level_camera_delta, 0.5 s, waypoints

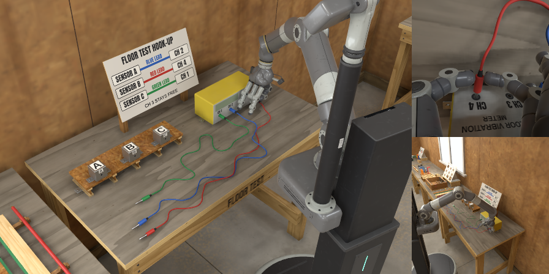R 233 1245 1769, -12 98 -13, -64 -17 -75, 12, tips 0 -20 157, 30 95 176, 0 15 159, -30 94 176. Base. Camera 1278, 0 63 77, 100 0 0

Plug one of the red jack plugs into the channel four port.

R503499495500496499491t500502501i500530481m500493501r500530481 B500500500
